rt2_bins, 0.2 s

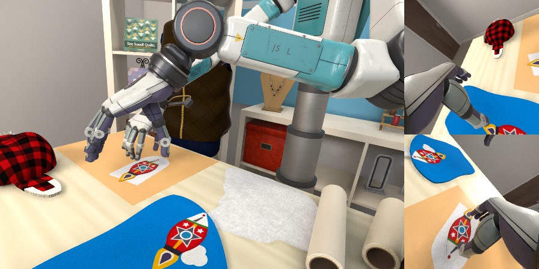R 536 67 834, 5 -2 -100, 60 80 1, 70, tips 15 5 122, 21 90 123, 4 90 123, -12 91 120, -28 91 104. L 539 346 956, 0 0 -100, -100 0 0, 93, tips 15 10 122, 21 -103 119, 4 -105 123, -13 -106 119, -28 -102 98. Camera 481 741 1122, -15 -93 -32, -99 14 6

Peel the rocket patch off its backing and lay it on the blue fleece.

0 127 129 116 128 128 128 62 128 128 128 128 128 128 128 128 128 128 128 128 128 128 128 128 128 128 128 128 128 0 128 128 128 128 128 128 128 128 128 128 128 128 128 128 128
